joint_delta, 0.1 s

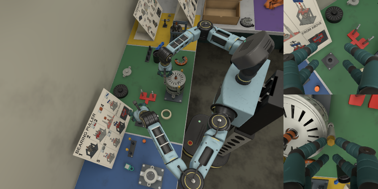R joints 91 20 -87 91 -93 97 -134, 476 -43 175, 4 -8 -100, 91 41 0, 14, tips 19 -14 131, 19 16 131, -19 11 131, -19 -11 131. L joints 81 91 -76 126 -95 53 -77, 494 299 236, 61 -28 -74, -42 -91 0, 47, tips 19 32 131, 19 -32 131, -19 -32 131, -19 32 131. Torso joints 707. Base. Camera 168 585 1198, 32 -36 -88, -87 -48 -12

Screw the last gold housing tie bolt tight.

R500499500498500500504501t500500500i500501500m500495500r500505500 Lt500500500i500500500m500500500r500500500 B500500500
